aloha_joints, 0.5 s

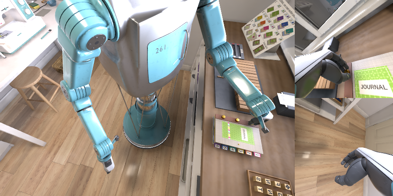R joints -22 18 7 79 2 -48 7, 145 -444 619, -51 -20 -84, 86 -24 -46, 40, tips 15 19 125, 21 74 125, 4 75 126. L joints 37 5 -29 61 -18 -86 87, 552 238 811, 0 0 -100, -47 -88 0, 11, tips 16 -34 124, 24 -60 125, 7 -61 126. Torso joints 382. Base. Camera 396 -347 1464, -41 37 -84, 67 74 0
[0.646, 0.082, -0.512, 1.056, -0.311, -1.493, 1.517, 0.12, 0.016, -0.034, 0.124, 0.024, -0.060, 0.125, 0.007, -0.061, 0.126, -0.391, 0.318, 0.120, 1.382, 0.029, -0.830, 0.119, 0.42, 0.015, 0.019, 0.125, 0.021, 0.074, 0.125, 0.004, 0.075, 0.126, 0.382, 0.000, 0.000, 0.000]

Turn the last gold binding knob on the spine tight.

[0.533, 0.431, -0.642, 1.369, 0.203, -1.014, 0.701, 0.00, 0.015, -0.043, 0.121, 0.023, -0.056, 0.124, 0.006, -0.054, 0.124, -0.391, 0.318, 0.121, 1.383, 0.030, -0.831, 0.118, 0.42, 0.015, 0.019, 0.125, 0.021, 0.074, 0.126, 0.004, 0.075, 0.126, 0.381, 0.000, 0.000, 0.000]
